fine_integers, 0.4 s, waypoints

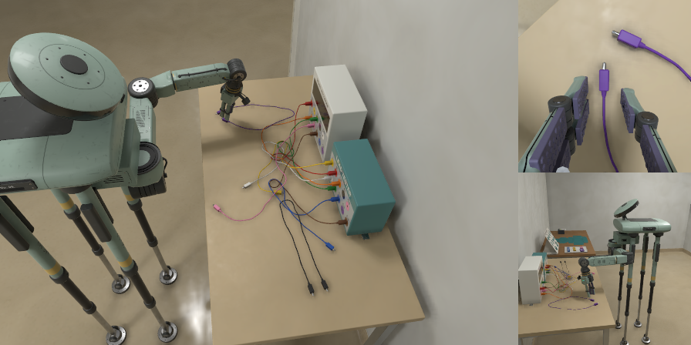R 519 476 60, -18 15 -97, 64 77 0, 34. Base. Camera 474 -804 1175, 9 63 -77, 99 -14 0
51931,47564,6001,-9907,-27395,-1189,3409,0,0,0

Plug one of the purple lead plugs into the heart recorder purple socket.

51886,47509,4559,-9994,-27372,-1196,3409,0,-1,-1
